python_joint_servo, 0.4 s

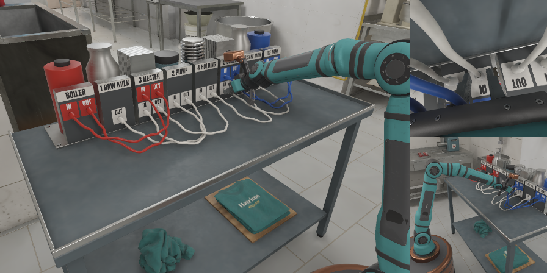R joints -13 12 102 37 14 -42, 896 233 59, 75 33 -57, -40 92 0, 30. Camera -304 639 568, 84 -21 -51, -23 -97 2
arm.servo_j([-0.236, 0.203, 1.787, 0.645, 0.240, -0.738])
arm.gripper.move(0.030)

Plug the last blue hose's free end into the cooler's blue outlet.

arm.servo_j([-0.221, 0.148, 1.812, 0.619, 0.272, -0.714])
